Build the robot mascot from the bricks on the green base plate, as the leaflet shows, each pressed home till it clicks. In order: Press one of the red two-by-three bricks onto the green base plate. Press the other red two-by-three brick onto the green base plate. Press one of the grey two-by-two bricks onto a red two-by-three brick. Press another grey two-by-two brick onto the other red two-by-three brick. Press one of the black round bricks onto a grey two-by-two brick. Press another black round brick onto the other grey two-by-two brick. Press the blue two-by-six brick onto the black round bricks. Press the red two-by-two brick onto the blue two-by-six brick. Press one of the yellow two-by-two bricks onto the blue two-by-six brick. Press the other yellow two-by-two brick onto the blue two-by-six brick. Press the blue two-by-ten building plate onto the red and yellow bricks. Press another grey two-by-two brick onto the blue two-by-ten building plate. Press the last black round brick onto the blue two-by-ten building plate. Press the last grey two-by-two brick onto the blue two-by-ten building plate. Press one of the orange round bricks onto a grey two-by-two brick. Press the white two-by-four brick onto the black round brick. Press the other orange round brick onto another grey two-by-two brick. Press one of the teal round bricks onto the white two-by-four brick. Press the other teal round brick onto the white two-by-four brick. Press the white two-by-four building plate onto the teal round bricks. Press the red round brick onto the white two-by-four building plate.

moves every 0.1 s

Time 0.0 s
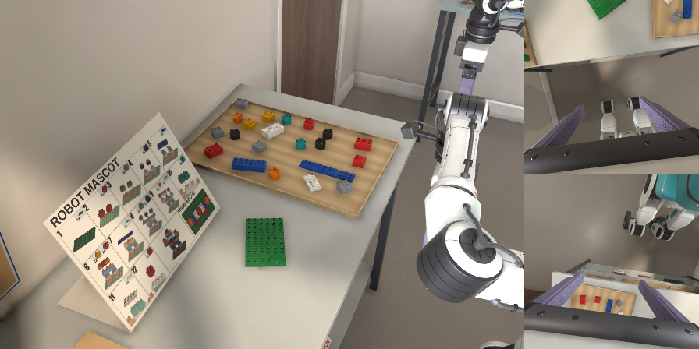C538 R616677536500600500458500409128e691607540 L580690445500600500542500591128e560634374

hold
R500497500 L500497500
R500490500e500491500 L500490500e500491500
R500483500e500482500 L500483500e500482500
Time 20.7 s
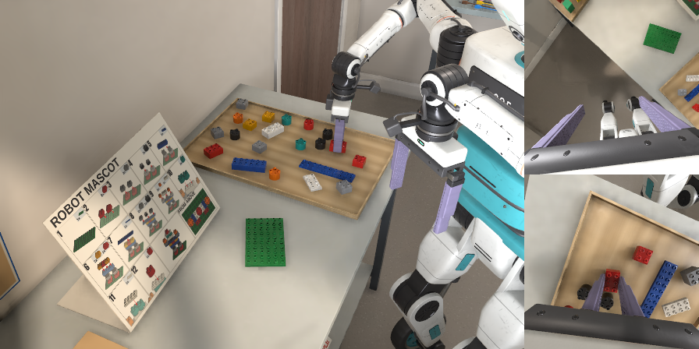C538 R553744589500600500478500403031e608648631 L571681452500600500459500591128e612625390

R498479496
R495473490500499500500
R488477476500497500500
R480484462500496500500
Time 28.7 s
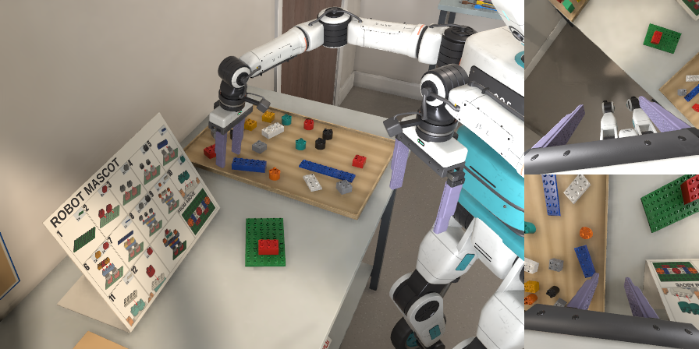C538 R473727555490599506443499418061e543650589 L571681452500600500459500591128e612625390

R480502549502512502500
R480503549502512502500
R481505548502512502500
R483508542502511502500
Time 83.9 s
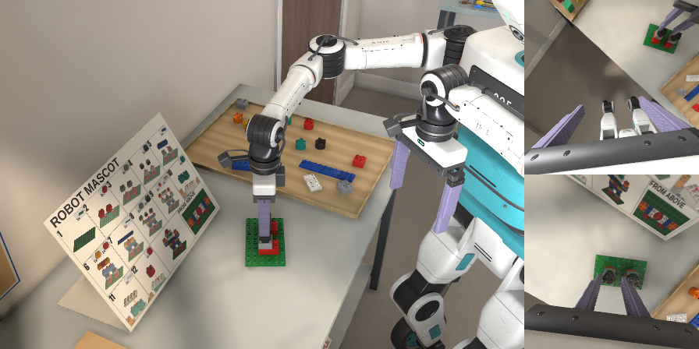C538 R498727489500600500501500600044e535652554 L571681452500600500459500591128e612624390

R495485544500503499500
R493492552500503499500
R493496553500503500500
R494499552501503500500
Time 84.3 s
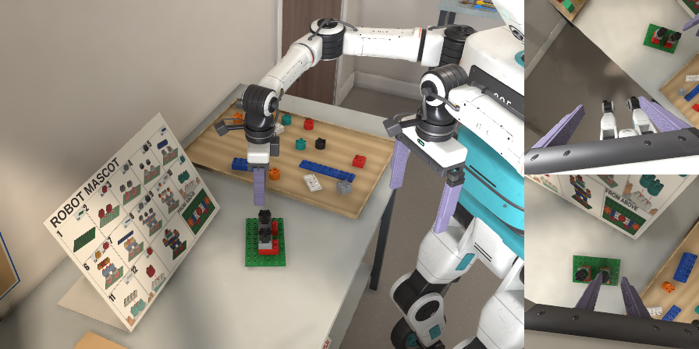C538 R495722511500600499506501600044e537649573 L571681452500600500459500591128e612624390

R494500552501503499500
R493502553500503499500
R493503553500503500500
R493504553501503500500
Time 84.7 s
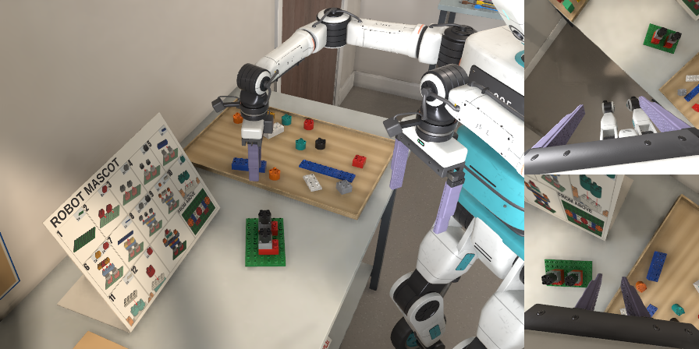C538 R492723534500600500510500599044e543650589 L571681452500600500459500591128e612624390

R494505552501503500500
R494508551500503500500
R494511549500503500500
R494514543
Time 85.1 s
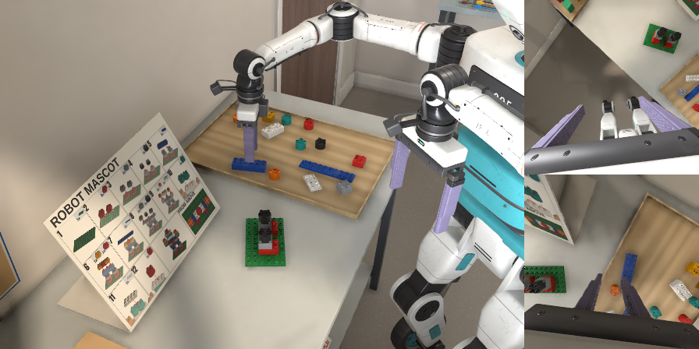C538 R489726557500600500515500599044e550651600 L571681452500600500459500591128e612624390

R495518535501502500500e509501511
R497520522501502500500
R498520510500502500500
R500516503
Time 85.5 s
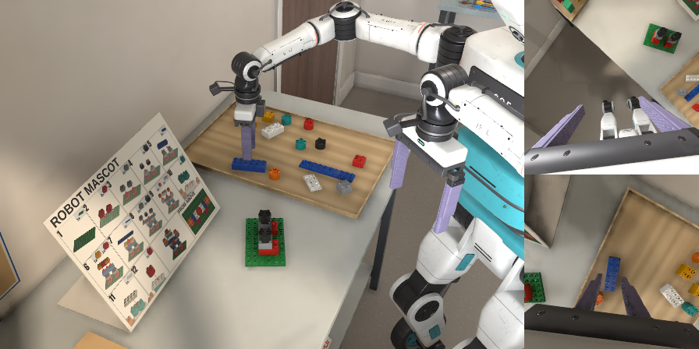C538 R488735567501600500518500598044e552652603 L571681452500600500459500591128e612625390

R500510501
R500505500
hold
hold
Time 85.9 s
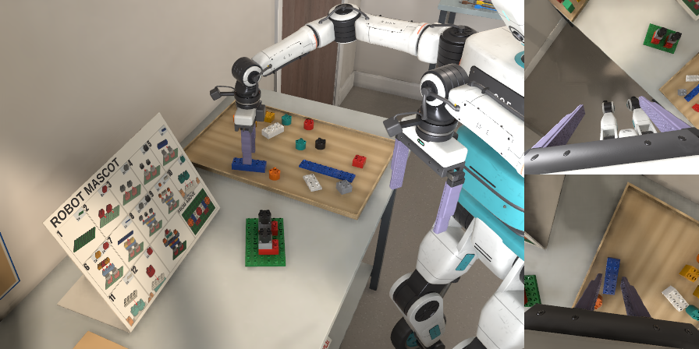C538 R488738568500600500518500598044e552653603 L571681452500600500459500591128e612625390

hold
hold
R500506499
R500512499
R500515500
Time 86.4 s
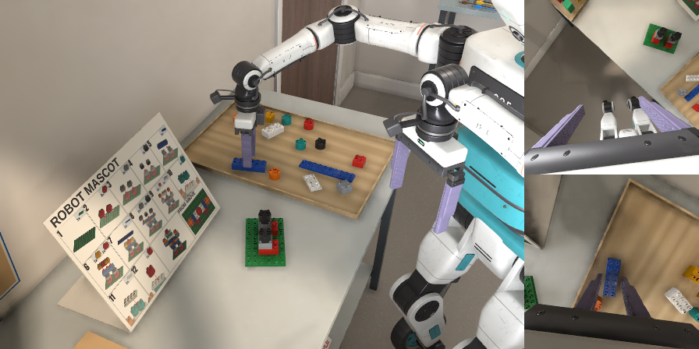C538 R488740567500600500518500598044e552654602 L571681452500600500459500591128e612625390

R499515500
R500512500
R500507500
R500503500
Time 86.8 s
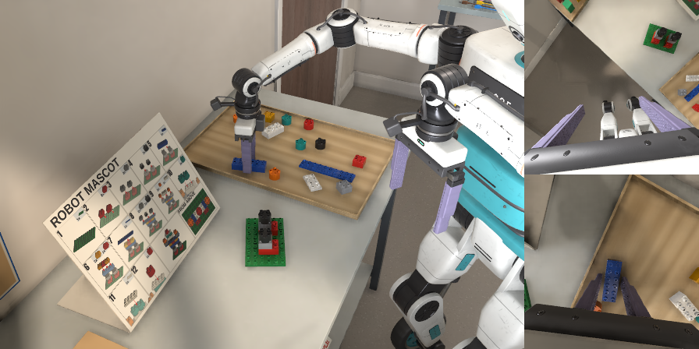C538 R488745567500600500518500598044e551656601 L571681452500600500459500591128e612625390

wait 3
R500500500500500500460
R500500500500500500460
R500500500500500500460
hold
hold
